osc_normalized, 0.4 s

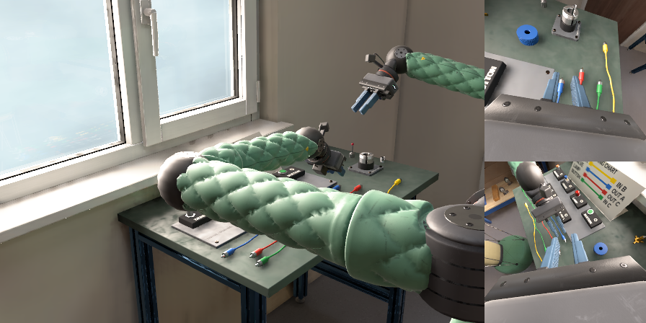R 822 -377 236, 7 76 -64, 100 -10 0, 24. L 797 -262 67, 17 -75 -64, -97 -23 0, 24. Camera -236 844 666, 76 -55 -35, -59 -80 -2

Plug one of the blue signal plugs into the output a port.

[0.000, -0.001, 0.000, 0.000, 0.000, 0.000, 0.56, 0.003, -0.004, -0.028, 0.000, 0.000, 0.000, 0.56]
